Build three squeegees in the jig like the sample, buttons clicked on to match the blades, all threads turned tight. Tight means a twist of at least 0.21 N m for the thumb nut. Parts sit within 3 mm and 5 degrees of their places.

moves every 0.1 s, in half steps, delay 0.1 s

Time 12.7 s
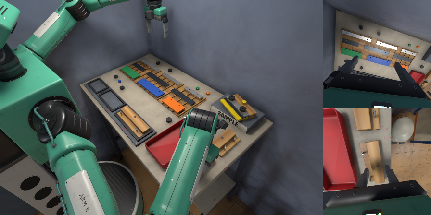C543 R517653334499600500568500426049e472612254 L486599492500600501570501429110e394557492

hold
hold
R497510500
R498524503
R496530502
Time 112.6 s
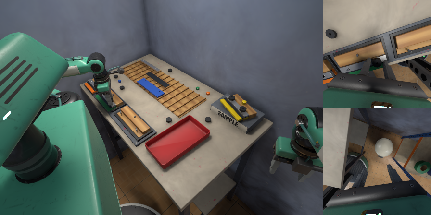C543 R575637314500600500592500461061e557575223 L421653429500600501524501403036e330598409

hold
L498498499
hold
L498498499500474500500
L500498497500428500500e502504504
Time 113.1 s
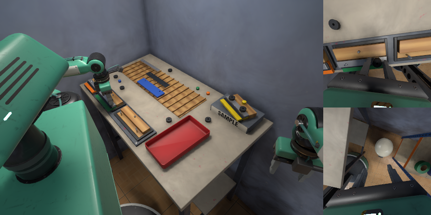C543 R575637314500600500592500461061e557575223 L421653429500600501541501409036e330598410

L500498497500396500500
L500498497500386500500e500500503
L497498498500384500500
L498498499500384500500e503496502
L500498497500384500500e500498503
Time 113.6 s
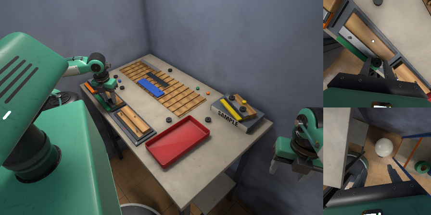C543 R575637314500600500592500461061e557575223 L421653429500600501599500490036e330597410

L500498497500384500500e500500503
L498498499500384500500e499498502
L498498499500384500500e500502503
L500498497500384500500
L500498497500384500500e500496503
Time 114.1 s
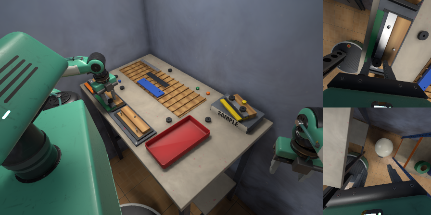C543 R575637314500600500592500461061e557575223 L421653429500600501563499577036e330597410

L498498496500436500485
L497498498500528500500
L498498499500594500500e500500503
L498498499500614500500e502506504
L500498497501616498495
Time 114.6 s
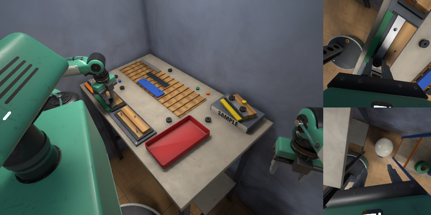C543 R575638314500600500592500461061e557575223 L421653429500600501567499574026e330596409

L500498497501616498500e503504502
L500498497500616500500
L500498497500618500500e503506505
L500498497500618500500
L500498497501616498500e502504501
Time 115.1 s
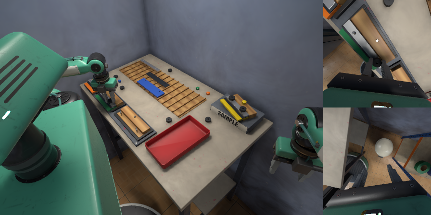C543 R575637314500600500592500461061e557575223 L421653429500600501596500474026e330598410

L500498497501616498500
L500498497500616500500e502502504
L500498497500616500500e502504504
L501498498500616500500e501508506
L500498497501616498500
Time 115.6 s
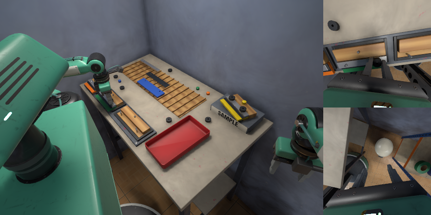C543 R575637314500600500592500461061e557575223 L421653429500600501510501401026e330599410

L500498497501616498500e502502501
L500498497500618500500
L500498497500618500500e503502505
L500498497501616498500e503504502
L500498497501616498500e503504502
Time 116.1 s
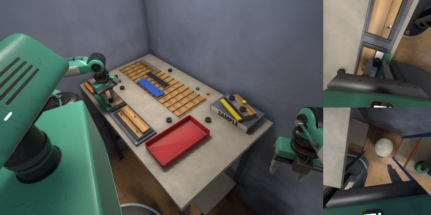C543 R575637314500600500592500461061e557575223 L421653429500600501416500446025e330599410

L500498497501616498500e503502502
L500498497501616498500e502502501
L500498497501616498500e502504501
L500498497501616498500
L500498497500616500500e500504503
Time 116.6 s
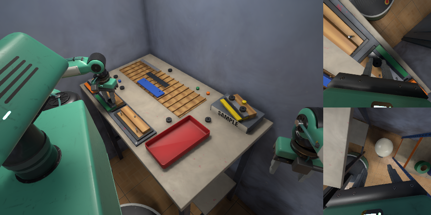C543 R575637314500600500592500461061e557575223 L422653429500600501413499550025e330599410

L500498497500616500500
L498498499498564499510
L498498499498472499508e499504502
L498498496500406500507
L500498497500386500500e499498502
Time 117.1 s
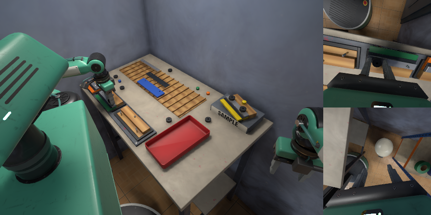C543 R575637314500600500592500461061e557575223 L422653429500600501430500572033e330600410

L498498499500384500500e503500502
L498496499500384500500e503500502
L500498497500384500500e500502503
L500498497500384500500
L498498499500410500500e505496504
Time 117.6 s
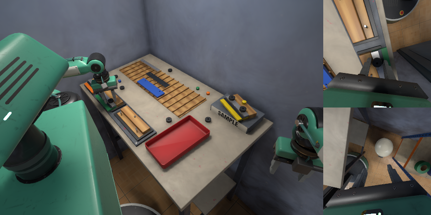C543 R575637314500600500592500461061e557575223 L422653429501600501408501461036e330599409

L500498497500456500500
hold
hold
L497498498
L497498498500474500500
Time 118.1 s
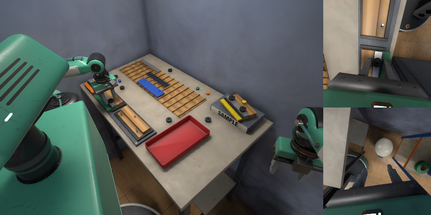C543 R575637314500600500592500461061e557575223 L421653429501600501417501444036e330599409

L498498499500428500500e506500505
L500498497500396500500e502504504
L500498497500384500500
L498498499500384500500e506496505
L498498499499384502500e505500507
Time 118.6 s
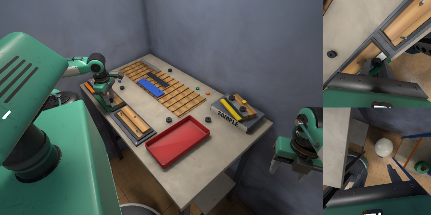C543 R575637314500600500592500461061e557575223 L421653429500600501493501400036e330598409

L500498497500384500500e502500504
L500498497500384500500e500498503
L500498497500384500500e502498504
L498498499500384500500e500500503
L498498499500384500500
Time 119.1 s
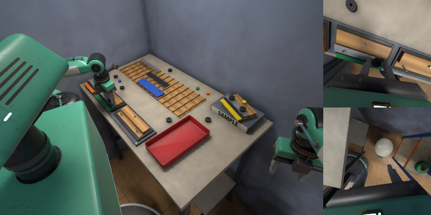C543 R575637314500600500592500461061e557575223 L422653429500600501586501448036e330598410

L497498498500382500500e502494501
L498498496500382500500e499502502
L500498497500384500500
L500498497500384500500e502498504
L498498499500384500500
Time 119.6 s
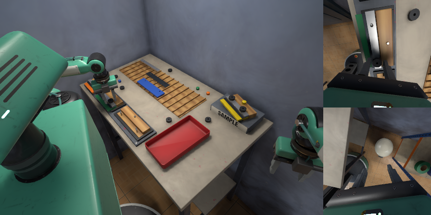C543 R575637314500600500592500461061e557575223 L421653429500600501585500553036e330597410

L498498499501384498500e498504499
L500498497500384500500
L500498497500436500485
L500498497500530500500e500502503
L500498497501594498500
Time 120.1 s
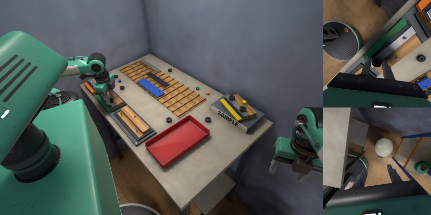C543 R575638314500600500592500461061e557575223 L421653429500600501541499591026e330597410

L498498499501614498500e500508500
L498498499500616500500
L498498499500616500500e502504504
L500498497500618500500
L500498497501618498500e503506502
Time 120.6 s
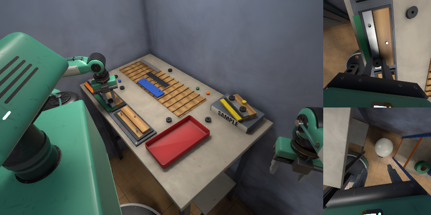C543 R575637314500600500592500461061e557575223 L421653429500600501600500507026e330597410

L500498497501616498500
L500498497500616500500e498504503
L498498499500616500500
L498498499500616500500e502504504
L498498499500616500500
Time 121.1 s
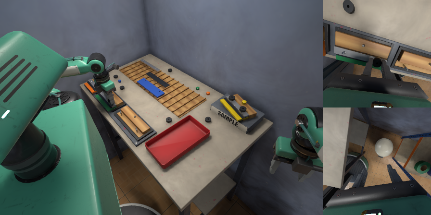C543 R575637314500600500592500461061e557575223 L421653429500600501552501414026e330598410

L500498497501616498500e503506502
L500498497501616498500
L500498497501618498500e503500502
L498498499502618501500e503500505
L498498499502616501500e499504504
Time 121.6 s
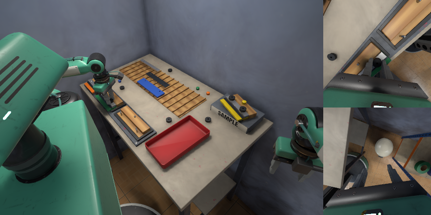C543 R575637314500600500592500461061e557575223 L422653429500600501456501410025e330598410

L500498497501616498500
L500498497501616498500e502502501
L500498497500616500500
L500498497500616500500e502506504
L498498499501616498500
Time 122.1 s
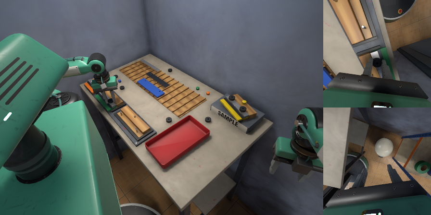C543 R575637314500600500592500461061e557575223 L421653429500600501400500508025e330599410

L498498499501616498500e500506500
L500498497500616500500
L500498497500616500500e500500503
L500498497498566499510
L500498497498476499508e497504500
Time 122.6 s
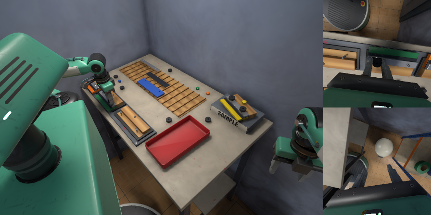C543 R575637314500600500592500461061e557575223 L421653429500600501449499586031e330599410

L500498497500438500500
L498498499500462500500
hold
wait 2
L498498496
hold
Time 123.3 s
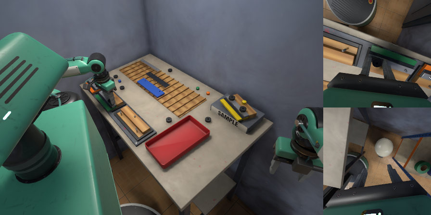C543 R575637314500600500592500461061e557575223 L422653429500600501427500568033e330599410

hold
hold
L498498499500454500503e505504504
L498498499500408500500
L500498497500392500500e500502503
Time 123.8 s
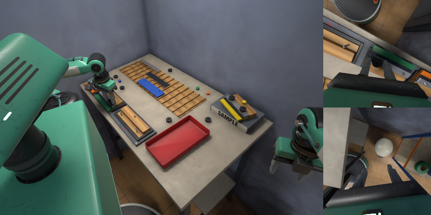C543 R575637314500600500592500461061e557575223 L421654429500600501408500540036e330599409

L500498497502392501500
L500498497502392501500e505500507
L500498497500390500500
L498498499500390500500e499500502
L498498499500392500500
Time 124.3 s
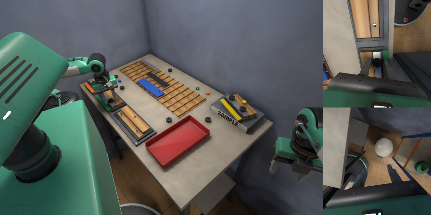C543 R575637314500600500592500461061e557575223 L421654429500600501419501442036e330599410

L498498499500392500500e500502503
L500498497500392500500
L500498497500390500500e500498503
L500498497500390500500e502502504
L498498499500392500500
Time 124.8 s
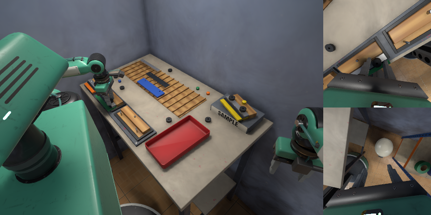C543 R575638314500600500592500461061e557575223 L422654429500600501497501400036e330598410

L498498499500392500500e500498503
L497498498500392500500
L500498497500392500500e502500504
L500498497498390499500
L498498499498390499500e502502501
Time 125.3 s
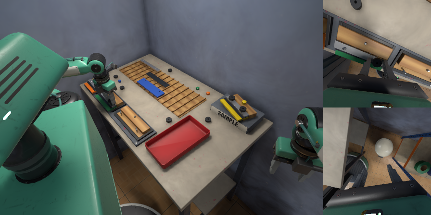C543 R575637314500600500592500461061e557575223 L422654429500600501589500455036e330597410

L498498499500392500500
L500498497500392500500e500502503
L500498497500392500500
L498498496500392500500e503498502
L498498496500392500500e505502504
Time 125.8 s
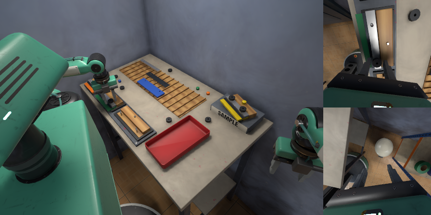C543 R575637314500600500592500461061e557575223 L421654429500600501585499553036e330597410

L498498499500406500482
L498498499500484500500e500502503
L500498497500570500500
L500498497500610500500e502500504
L500498497501616498500e502506501
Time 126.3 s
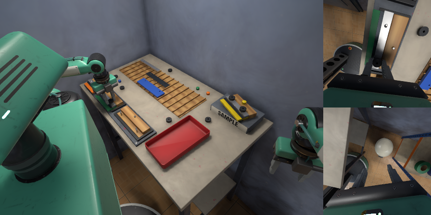C543 R575637314500600500592500461061e557575223 L421654429500600501584499555027e330597410

L500498497501616498500
L500498497500616500500e502498504
L500498497500616500500e502506504
L500498497500616500500
L500498497501616498500e502502501
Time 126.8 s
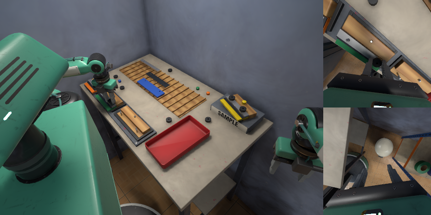C543 R575637314500600500592500461061e557575223 L421654429500600501581501442027e330598410

L500498497501616498500
L500498497500616500500e500502503
L500498497500616500500e500506503
L500498497500616500500
L500498497500616500500e502502504
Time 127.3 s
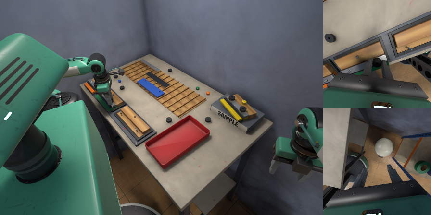C543 R575637314500600500592500461061e557575223 L421654429500600501496501400027e330598410

L500498497500616500500
L500498497500618500500e500502503
L498498499500618500500e500508503
L498498499500616500500
L498498499501616498500e500502500
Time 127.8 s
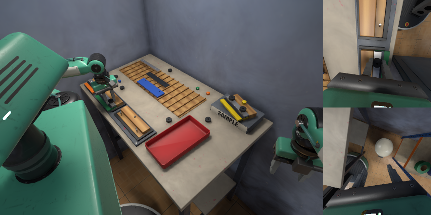C543 R575637314500600500592500461061e557575223 L421654429500600501410500457025e330599410

L500498500501610498500
L500498500500570500492
L500498497500528500500
hold
hold
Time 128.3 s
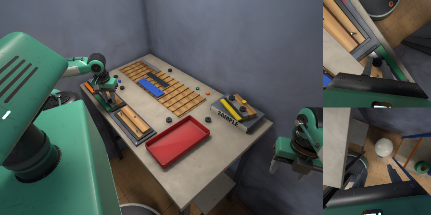C543 R575637314500600500592500461061e557575223 L421654429500600501402500518027e330598410

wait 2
L500498497500548500500e502508504
L500498497501588498500
L501498498501566498500
L500498497500524500500
L500498497500504500500
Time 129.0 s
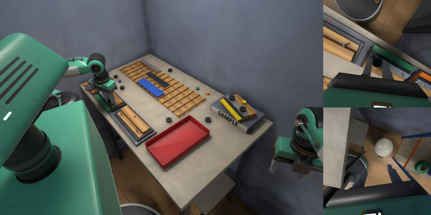C543 R575637314500600500592500461061e557575223 L421654429500600501417500556026e330599409

hold
L500498497500502500500
L500498497500520500500e502504504
L500498497500534500500
L500498497500528500500
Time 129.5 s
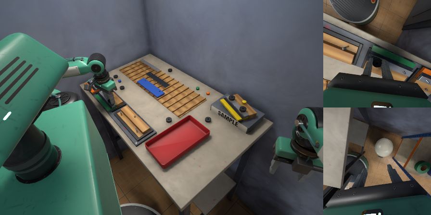C543 R575637314500600500592500461061e557575223 L421654429500600501424499565026e330599410

hold
hold
L500498497501504498510
hold
hold
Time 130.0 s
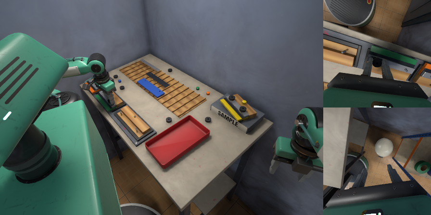C543 R575637314500600500592500461061e557575223 L421654429500600501429499570035e330599410

hold
L498498499
hold
L498496499
L498486499
L501474498
L514470498500494500500e517508524
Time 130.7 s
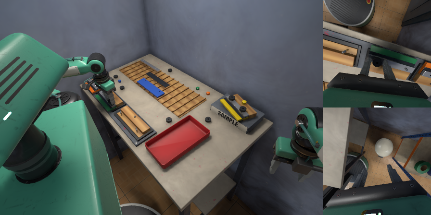C543 R575637314500600500592500461061e557575223 L421652429500600501430499571035e330599410

L533472501500486500500
L572482506500472500500
L608492512500458500497
L631498512499450502500e628500625
L637498511500448500500e642508610
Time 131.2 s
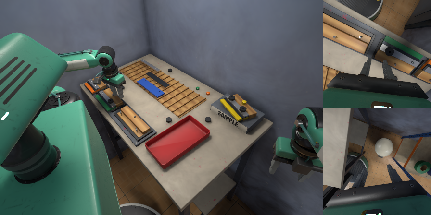C543 R575637314500600500592500461061e557575223 L436647431500600501417500556032e344598426

L637496511501446498500
L637496511501444498500
L637498511501444498500
L637498514501446498497
L637498514501446498500e645506533
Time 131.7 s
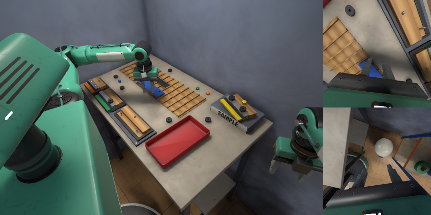C543 R575637314500600500592500461061e557575223 L478647436500600501400500503031e391601453

L637498514503446500500e642504521
L637496514503446500500e641500510
L637498514501446498500e636500499
L637496514501444498500
L634496515501446498500
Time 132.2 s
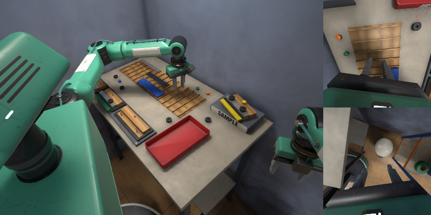C543 R575637314500600500592500461061e557575223 L516647440500600501411500453029e429601454

L630498514501448498500
L618500515501452498500
L584508510502466497500
L545518508502480497500e545502482
L515524507
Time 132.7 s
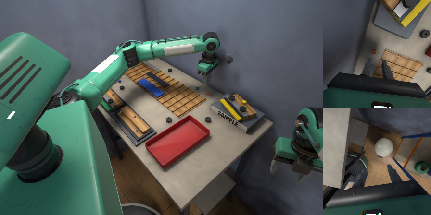C543 R576638314500600500592500461061e557575222 L546649443500600501437500422029e454602447

L502522504501498498500
L497516500
hold
hold
hold
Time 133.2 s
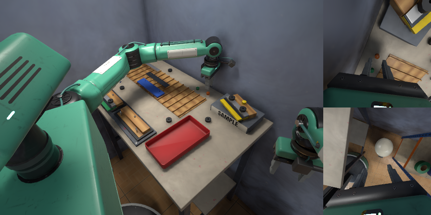C543 R575637314500600500592500461061e557575222 L547653444500600501439501421029e454603447

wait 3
L497496498
hold
hold
L498498499
L498500499
L498516499
L498532499
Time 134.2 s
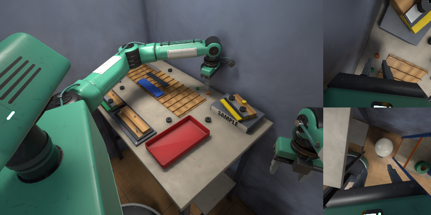C543 R575637314500600500592500461061e557575222 L547653444501600501439501421029e454604447

L498540499
L498538499
L497528498
L497516498500500500493
hold
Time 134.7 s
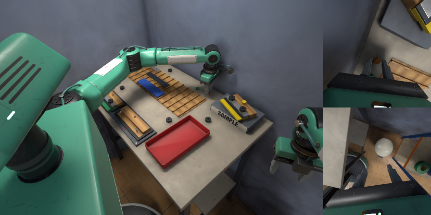C543 R575637314500600500592500461061e557575222 L547663444500600501439501421028e454608447

L498500499500500500487
hold
hold
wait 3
L500484497
L498464499
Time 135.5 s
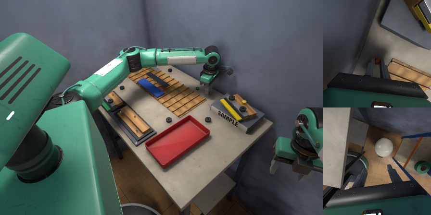C543 R575637314500600500592500461061e557575222 L547663444500600501439501421017e454608447

L497432498e506472499
L490412500e499464502
L464426507e476468511
L432458515
L400482523
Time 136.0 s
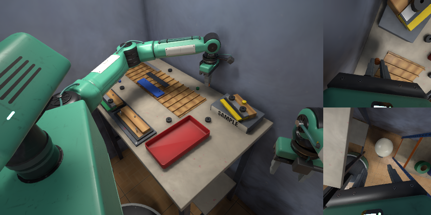C543 R575637313500600500592500461061e557575222 L544647444501600501439501421017e451601449

L378492528
L368498531
L367498532
L368498531
L367498529
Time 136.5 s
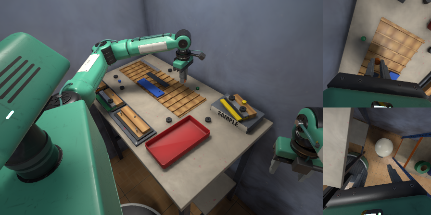C543 R575637314500600500592500461061e557575222 L509645453501600501439502421017e412601455

L367498529
L367498529
L368498531
L368498531
L368498531
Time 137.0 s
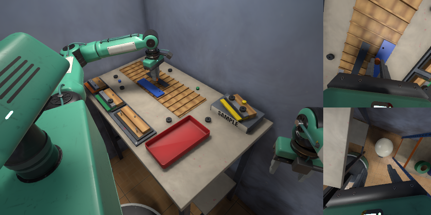C543 R575637314500600500592500461061e557575222 L473645461500600501439501421017e377599448

L368498531e392496450
L368498528e398502442
L370498529e406500438
L368498531e414496434
L368496531e421498432
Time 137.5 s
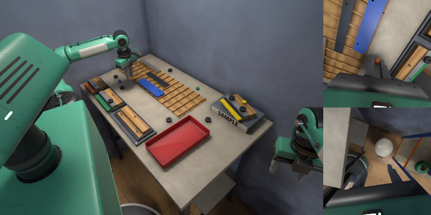C543 R575637314500600500592500461061e557575223 L436646470500600501439501421017e349598431

L368496528e431498432
L370498529e437496432
L375498529e450498440
Re500494503 L388496526e461502449
L422496517
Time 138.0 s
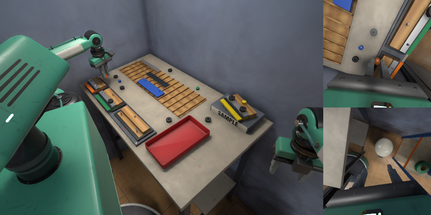C543 R575637314500600500592500461061e557575223 L401646478500600501439501421017e333599413

L458498508
L483500502
hold
hold
hold
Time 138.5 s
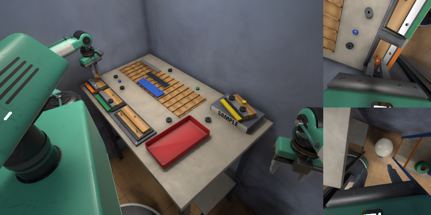C543 R575637314500600500592500461061e557575223 L393646480499600501439500421017e331598411

hold
hold
L501498496
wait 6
L498504499
L498512499501500498500
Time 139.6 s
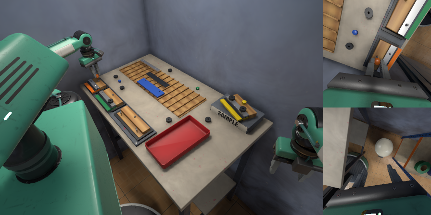C543 R575637314500600500592500461061e557575223 L393646480499600501439500421017e331598411

L498518499
L497522498
L498520496
L500514497
L500512497
